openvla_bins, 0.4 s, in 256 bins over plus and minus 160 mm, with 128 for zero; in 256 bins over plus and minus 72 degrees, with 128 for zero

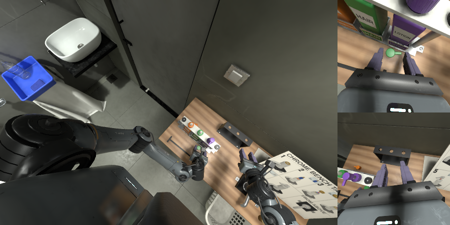R 405 214 665, 27 -44 86, 93 34 -12, 36. L 206 248 842, 30 -25 92, 87 47 -15, 55. Base. Camera 1813, 0 -32 -95

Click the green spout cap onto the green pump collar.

128 128 128 128 128 128 99 130 127 140 128 128 128 151 128 128 128
